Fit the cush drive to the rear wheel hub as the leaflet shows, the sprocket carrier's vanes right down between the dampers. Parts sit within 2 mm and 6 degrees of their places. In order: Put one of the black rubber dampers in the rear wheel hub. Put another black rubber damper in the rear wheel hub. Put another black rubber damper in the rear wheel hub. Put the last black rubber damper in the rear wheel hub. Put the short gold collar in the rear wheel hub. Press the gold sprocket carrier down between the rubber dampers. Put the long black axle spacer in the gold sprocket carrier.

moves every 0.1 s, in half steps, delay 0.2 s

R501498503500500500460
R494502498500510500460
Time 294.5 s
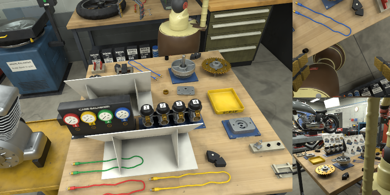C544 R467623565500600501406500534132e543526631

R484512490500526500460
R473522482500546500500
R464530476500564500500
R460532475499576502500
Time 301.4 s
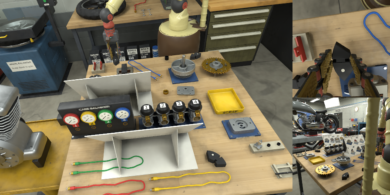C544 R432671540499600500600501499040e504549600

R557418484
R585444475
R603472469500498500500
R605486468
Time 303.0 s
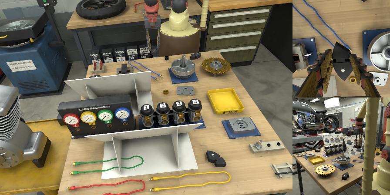C544 R506650516500600500600500504040e541534604

R585496475501498498500
R569496480
R545496486
R525496494
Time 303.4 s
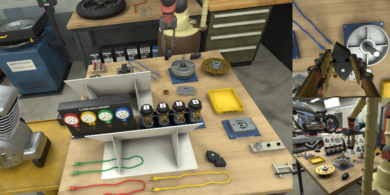C544 R526650510499600501600501506040e547534602

R509496499
hold
R499496502
hold
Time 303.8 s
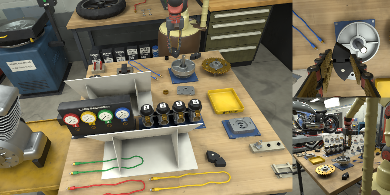C544 R531650509500600501600500506040e548534601

R499496502498498499500
hold
R500506506
R506522508
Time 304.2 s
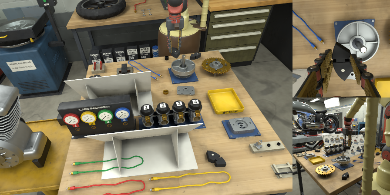C544 R531650508501600500600499507040e548534601

R507542509
R508562507
R508570507
R505562504500498500500
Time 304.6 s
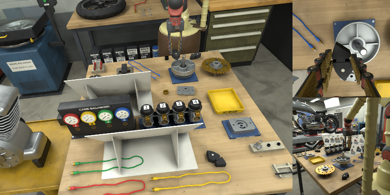C544 R532657509501600500600499507040e548536599

R501542503
R501526504
R499512504500500500500
hold
